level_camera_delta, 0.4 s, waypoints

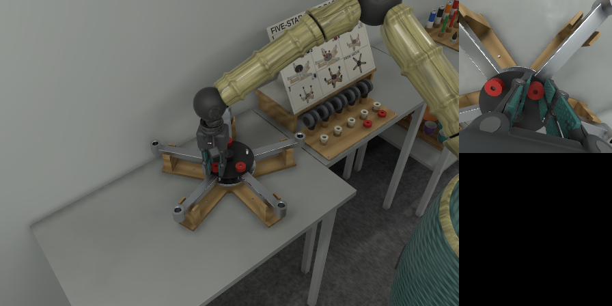R -81 920 864, 0 100 0, -98 0 20, 26. Camera 1033, -3 71 70, 100 4 0

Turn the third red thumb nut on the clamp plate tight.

R501500500500602500490
